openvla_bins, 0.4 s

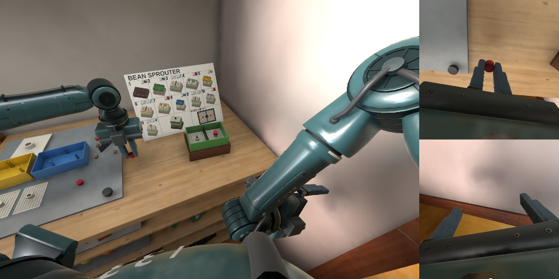R 249 172 402, 91 8 40, 24 -90 -37, 110. L -257 46 529, -1 75 66, 96 -18 21, 17. Base. Camera 490, 0 -74 -67

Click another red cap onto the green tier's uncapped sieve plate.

128 128 128 128 128 128 255 192 97 152 128 128 128 1 128 128 128
